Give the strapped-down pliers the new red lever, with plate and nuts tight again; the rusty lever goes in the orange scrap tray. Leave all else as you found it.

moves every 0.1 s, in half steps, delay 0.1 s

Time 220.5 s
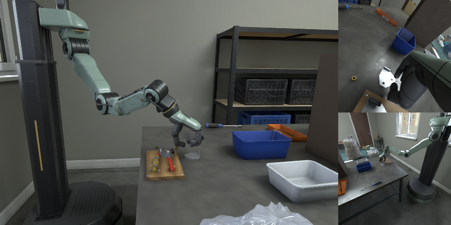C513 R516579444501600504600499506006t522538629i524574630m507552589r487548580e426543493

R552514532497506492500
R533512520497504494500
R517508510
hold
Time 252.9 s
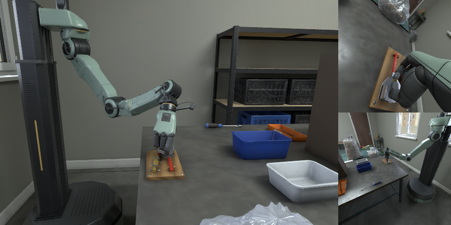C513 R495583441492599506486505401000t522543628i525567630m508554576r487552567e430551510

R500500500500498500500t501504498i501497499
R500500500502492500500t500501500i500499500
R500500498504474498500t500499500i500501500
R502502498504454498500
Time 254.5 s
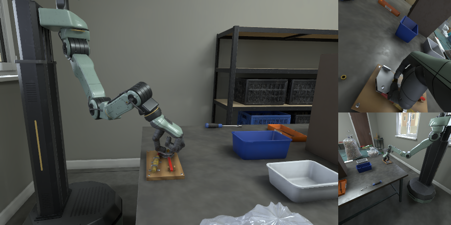C513 R496583440492599506599508510005t522539628i524572630m508554576r487552567e417549493

R500500502507446495500i500499500
R498500502504472498500
hold
hold
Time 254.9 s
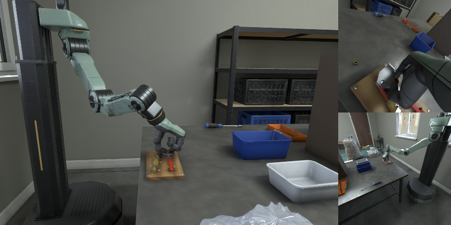C513 R497583440492599507591504541005t522539628i524572630m508554576r487552567e421539484

R500500500500500500500m500500501r500500501
Ri500502500m500499506r500498505
Rm500499507r500498506
Rm500499506r500498505
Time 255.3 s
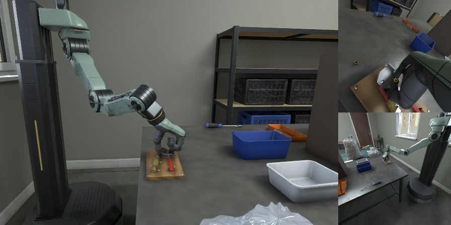C513 R497583440492599507591504541004t522539628i524572630m508553579r487551570e421538484

Ri500501501
Rt500502500i500499501m499500507r500499507
Rt500505501i500496501r500499506
R500500500500502500500m500500505
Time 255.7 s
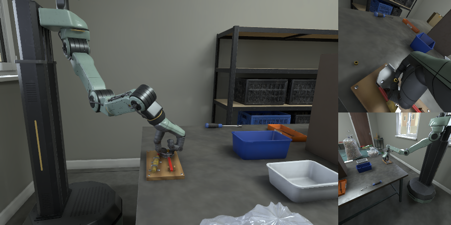C513 R497583440492599507591504541004t522540628i524573630m508552585r487549575e421538484

R500500500500504500500t500504500i500496500
R500500500498512502500t500501498i500498498
R500502500496530502500t501506496i501494496m500500497r500500497
R500502500496550502500t502511494i502490494m500500496r500500496
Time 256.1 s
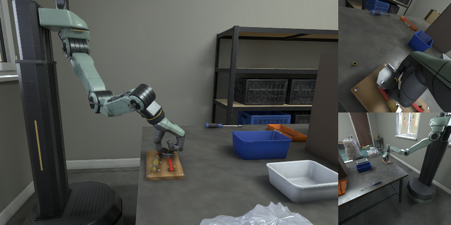C513 R496583440492599506594506534000t522543629i524569630m508552589r487548579e421540485

R498500500495566505500t502512494i502490495
R498498500493576505500t502513494i502490495m500500496r500500497
R498498500493580505500m500500496r500500497
R498498500493580507500i502490496m500500496r500500497
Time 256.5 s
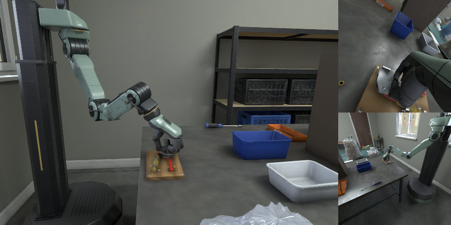C513 R496583440492599507598509482000t522544628i525568629m508552584r487548575e416551495

R500500500493580507500t502510495i501491496m500500496r500501497
R500500500493580507500i501492496m500500496r500501497
R498500500493580507500t502509496i501493497m500500496r500501497
R498500500493580507500t502508496i501494497m500501497r500501497
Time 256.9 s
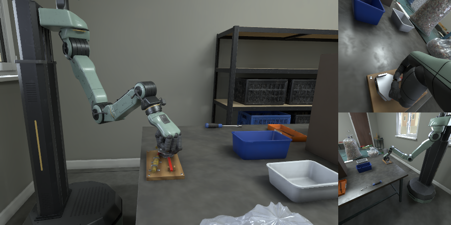C513 R496583440493599507575510434000t522544628i525567630m508552579r487549571e416558505

R498500500493580509500t502507497i501495497
R498500500493580509500t502506497m500502499r500501498
R498500500493576509500i500496498m500501499r500502499
R498500500495568509500t502505497i500497498
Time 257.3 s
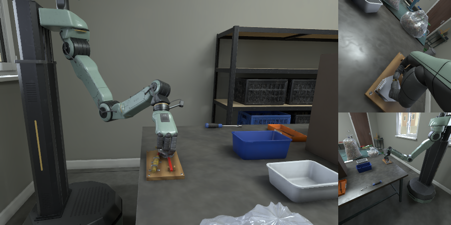C513 R495583441493600507516508402000t521544628i525567630m508554576r487551568e423556510

R498500500497550506500
R498500498498524504500t502505498
hold
Rt502506498
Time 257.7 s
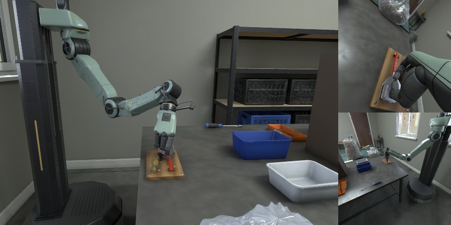C513 R495583441493600506486505401000t521543628i525567630m508554576r487552568e430551511

hold
R500500500500500500500
hold
hold
hold
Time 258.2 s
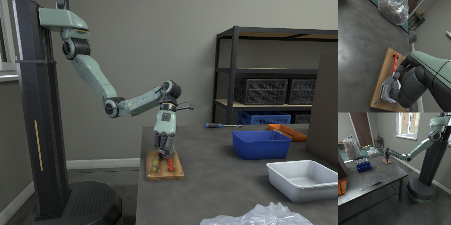C513 R495583441493600505486504401000t522543628i525568630m508554576r487552568e430551511

hold
R500500500500500500500
hold
hold
hold
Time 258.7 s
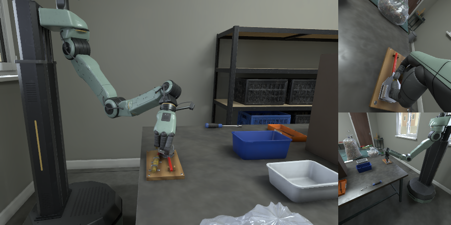C513 R495583441493600505486504401000t522544628i525568630m508554576r487552568e430551511

R500500498502498502500t502505498
R500500498504492502500t501502499i500498499
R500500496504474500500t500499500i500501500
R500500496506454497500
R500502498507436495500i500501500
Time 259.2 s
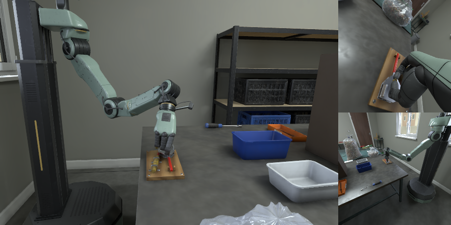C513 R495583440492599506495506400000t522542629i524568630m508554576r487552568e428552511

R500502498507424495500t500500499i500502500
R500502498507420495500t500498499i500503500
R502502498507420493500t499497499i499504500
R502502498507420493500i499504501
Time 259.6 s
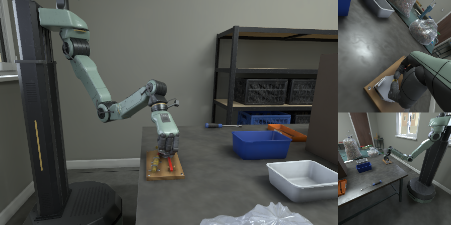C513 R495583440491599507547510413002t522541628i525570630m508554576r487552568e420557509

R502502498507418493500
R502502500507418493500t500500501
R502502500507420493500
R502502500509420493500
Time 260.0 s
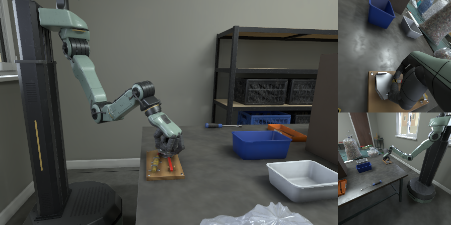C513 R496583440491599506590510457006t521539628i524573630m508554576r487552568e416556501

R502502502509420495500
R500502502507422495500
R500502502507430495500
R500500502505446495500
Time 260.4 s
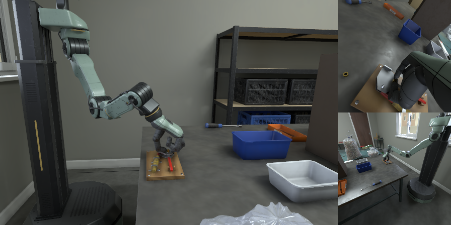C513 R496583440491599506599508509006t521539629i524574630m508554576r487552568e419546490

R500500502504470498500i500500501
hold
R500500500
hold
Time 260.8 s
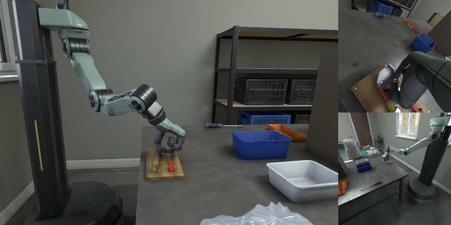C513 R497583440492599507591504542006t521539629i524574631m508554576r487552568e422538484

Rt501503500i500498500m500498514r500496512
R500502500500502500500t501505500i501495500
R500502500498504500500
R500500500498504500500t500500499i500499500
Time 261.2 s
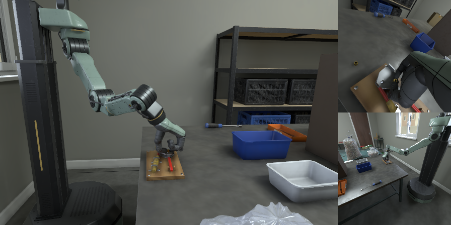C513 R497583440492599507591504541000t522542629i524570631m508552588r487548578e422538484

R500500500500510500500t501504497i501497497m500501499r500501499
R500500500498530502500t501510494i501492494m500500496r500500496
R500500500497550504500t502514492i502487492
R498498500495566505500t502513493i502488494m500500496r500500496
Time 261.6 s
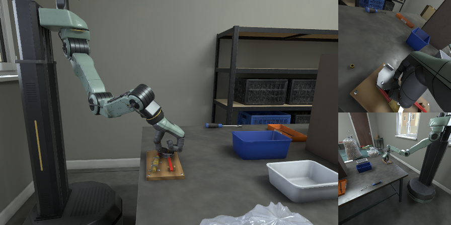C513 R496583440492599507597506525000t522544627i525568628m508552587r487549577e420542487

R498496500493576505500t502514494i502488495m500500496r500500497
R498498500491580505500m500500496r500500497
R498498500493580507500t502513494m500500496r500501497
R498500500493580507500t503511495i502491495m500500496r500501497
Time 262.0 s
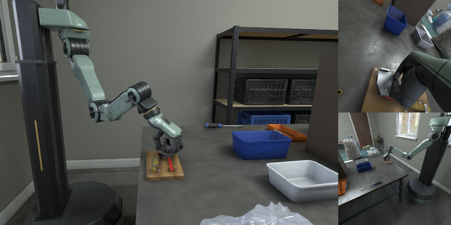C513 R496583440492599507597509476000t521544627i525567630m508552583r487548573e415554498

R500502500491580507500t503508496i502492495m500500496r500501497
R498502500491582507500t502507497i501494496m500500497r500501497
R498500500493582509500t502506498m500501497
R500500500493580509500t502505498i500495497r500501498
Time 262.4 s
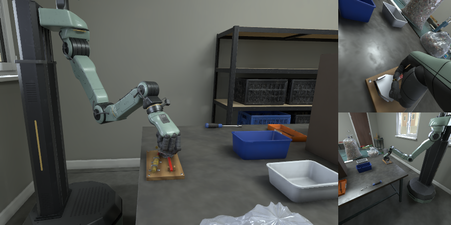C513 R495583440493600507558510419000t521544628i525568630m508552577r487550569e417558507

R498502500493580509500m500501499r500502499
R498500500495576509500t503505498i501496497
R498502500495568509500
R498502500497550506500t503504498i501497497
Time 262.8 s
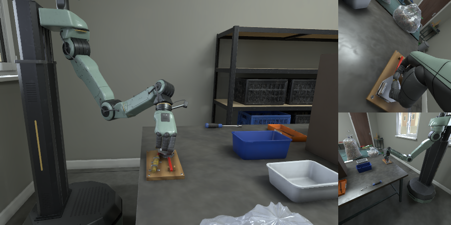C513 R496583441494600506510507401000t521544628i525568631m508554576r487552568e425555511

R498500498501524506500
hold
Rt502505498i500496497
Rt502506498i500495497
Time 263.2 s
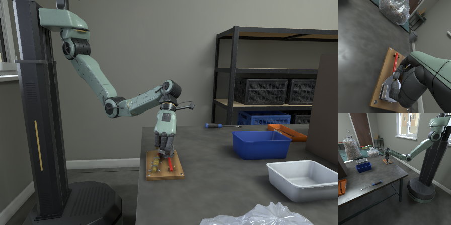C513 R495583441493600506486505401000t521543628i525568630m508554576r487552568e430551511

R500500500500500500500
hold
Ri501495496
hold
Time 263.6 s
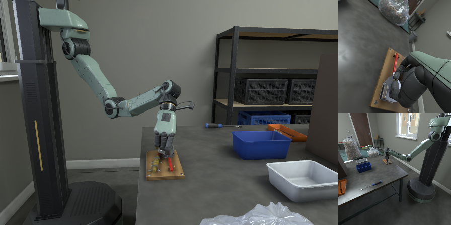C513 R496583441494600505486504401000t521544628i525568631m508554576r487552568e429552511

R500500500500500500500
hold
hold
hold
R498500498502498504500t502504498i500496497
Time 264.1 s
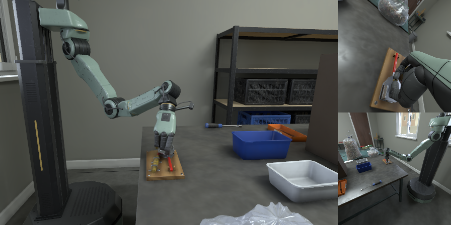C513 R496583441494600504486504401000t521544628i525568630m508554576r487552568e429552511

R498500496505492505500t501501499i500499499
R498500496506476503500t500499500i500501500
R498500496506454499500
R500502496508436497500t500499500i500501500
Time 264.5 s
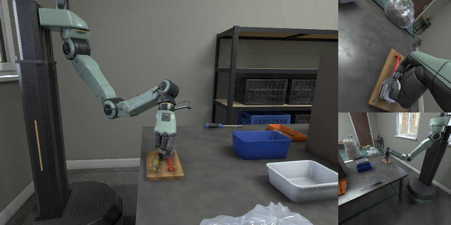C513 R495582441492600506500506400000t521542628i525569630m508554576r487552568e428553511

R500502498507426495500i500502500
R500502498507420495500t500497500i500504500
R502502498507418495500i500504500
R502502498507420493500t500497500i499504501
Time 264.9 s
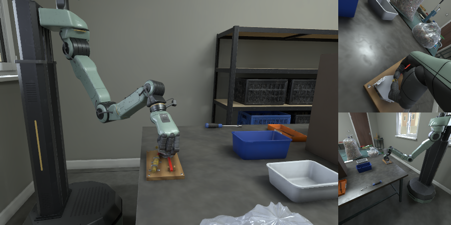C513 R495583440491599506554510417003t521540628i525571630m508554576r487552568e420557509

R502502500507420493500t500500499
R502502500507420493500t500501500
R502502500509420493500
R502504500509420495500
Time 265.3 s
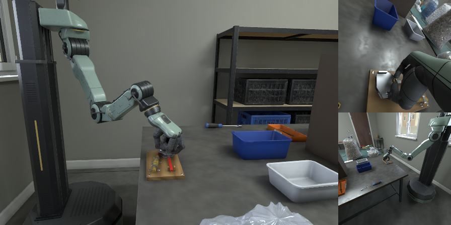C513 R496583440492599506593510463005t521539628i524573630m508554576r487552568e416556501

R504502502507420495500i500501501
R502502502507422495500
R502502502507430495500
R500502502507444495500
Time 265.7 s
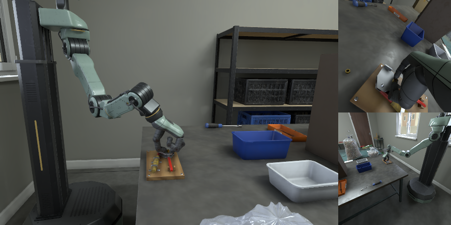C513 R497583440491599506597507523005t521540628i524573630m508554576r487552568e419546490

R500500502504470498500i501500501
hold
R500500502500500500500
hold
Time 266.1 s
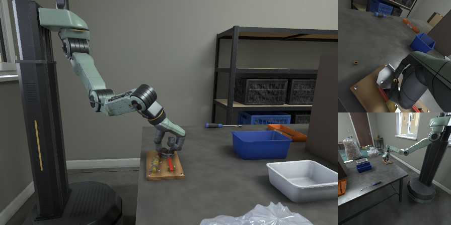C513 R497583440492599507591505542005t521540628i525573631m508554576r487552568e422538484

Rt501502501i499497500m499499514r500496512
Rt501504501i500495500
R500502500500502500500i500495500m500500511
R500502500498504500500t501502498i500498498m500500502
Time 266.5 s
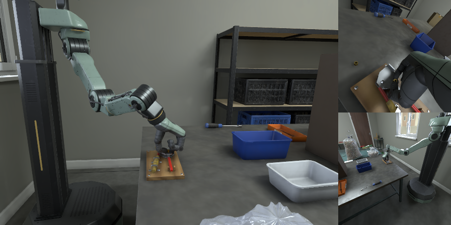C513 R497583440492599507591504541000t522542629i525570631m508552588r487548578e422538484

R500502500498512502500t501507496i501494496m500500497r500501498
R500500500498530502500t502511493i502490493r500500496
R500500500496550502500t501509496i501492496m500500496
R498498500495566505500m500500496r500500497
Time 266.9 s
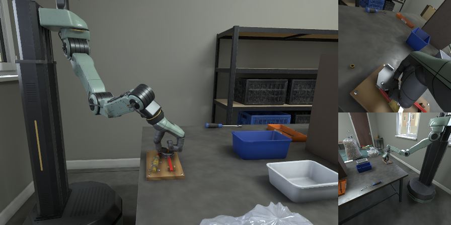C513 R496583440492599507595506530000t522543627i525568629m508552587r487549577e420542487

R498498500493576505500t501509496i501492496m500500496r500500497
R498500498493580505500t502510495i502491495m500500496r500500497
R498500498493580507500t502512495i502489495m500500496r500501497
R498500500493580507500t502510496i502490495m500500496r500501497
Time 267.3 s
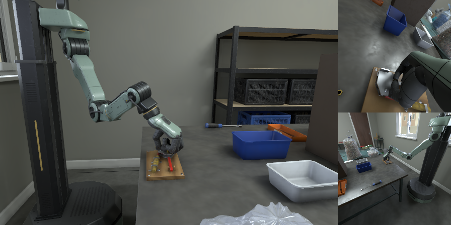C513 R496583440493599507597509475000t522544627i525568630m508553582r487548573e415554497

R498500500491580507500i501491495m500500497r500501497
R498502500491580509500t501508497i501492495m500501497r500501497
R498502500493580509500t502506498i501493496
R498502500493580509500i501494496m500501498r500501498
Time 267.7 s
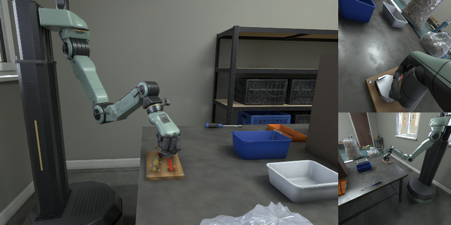C513 R496583440493600507564509424000t521544628i525567631m508553578r487550570e417558507

R498502500493580511500t502505498i501495496r500502499
R498502500495576511500t502504499i501496497
R496502500497568508500t502503499
R496502498497550508500i500497497
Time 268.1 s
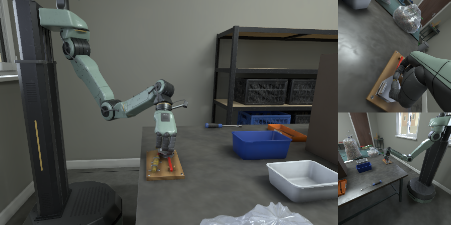C513 R496582441494600506503506400000t521544628i525568631m508554576r487552568e425555511

R498502498499524506500t502502499m500500501r500499501
Rt502503499m500500502
hold
Rt502504499
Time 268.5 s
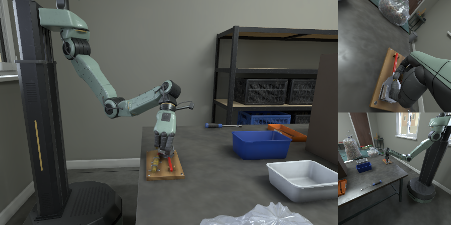C513 R496583441494600505487504401000t521543628i525567631m508554577r487551568e429552511

Rm500500499
Rr500500499
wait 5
R500500500500500500500
hold
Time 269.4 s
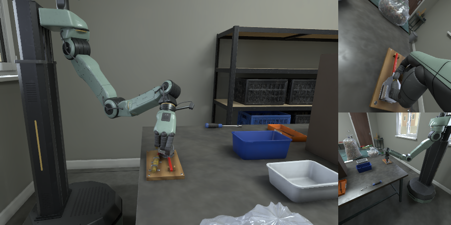C513 R496583441494600505487504401000t521543628i525567631m508554576r487551568e429552511

hold
hold
R500500500500500500500
hold
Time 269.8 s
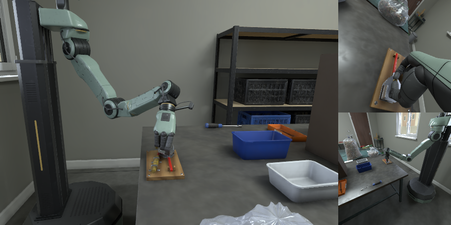C513 R496583441495600504487503401000t522543628i525568631m508554576r487551568e429552512

hold
hold
R498500498505498505500t502503500
R498500496507494509500t500501500i500499499
R498500496507476507500t500499500i500501500
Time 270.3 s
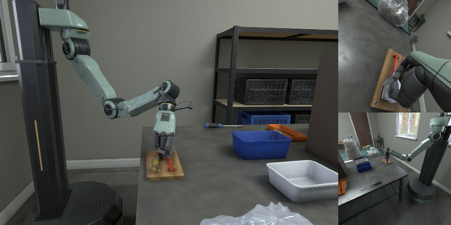C513 R496583441495600504487504401000t522543628i525568631m508554576r487551568e429552511

R498502496506454501500
R498502496508436499500i500501500
R500502498508424497500t500499499i500502500
R502504498507418495500t500498499i500503500
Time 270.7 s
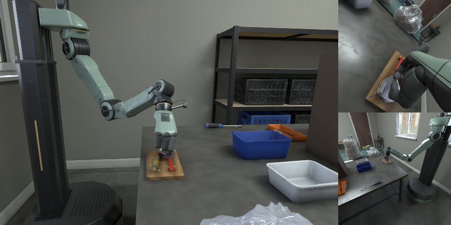C513 R495582440492599506518508402001t522542629i525569631m508554576r487551568e424555510

R502504498507418493500t500497499i499505500
R502502500507418493500t500497500
R502502500507420493500t500499500i499504501
R504502500507420493500t500501500
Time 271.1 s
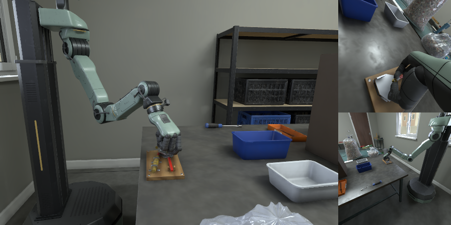C513 R495583440491599506572510431005t522539628i524572630m508554576r487551568e417558506

R504502500509418495500t500501500
R502502500509418495500
R502502500507420493500i500501501
R502502502507424493500
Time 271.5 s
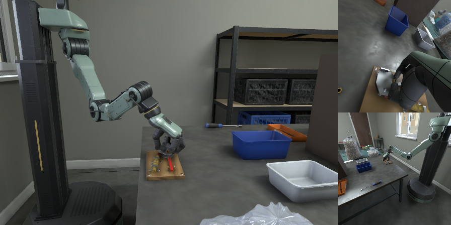C513 R496583440491599506599510486006t522539628i524574630m508554576r487551568e416552495

R502502502507430495500
R500502502505444495500i500500501
R500500502504470498500
hold
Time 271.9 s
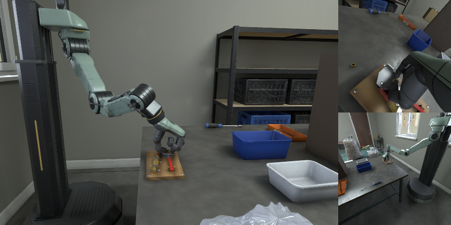C513 R497583440492599506592505538006t522539628i524574630m508554576r487551568e421540485

Ri500500501
hold
R500502500t500502501i500497500m500499513r500497512
R500502500500502500500t501504501i501494500
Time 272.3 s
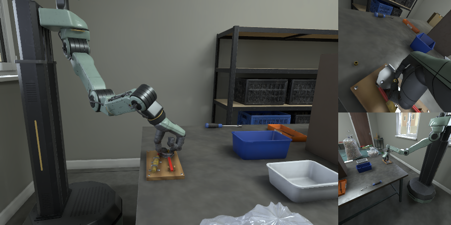C513 R497583440492599507591504542005t522539628i524573631m508554576r487551568e422538484

hold
R498502500500504500500t500500499i500499499
R500502500498512502500t501504497i501496497m500500499r500501499
R500500500496530502500t502510494i502491494m500500496r500500496
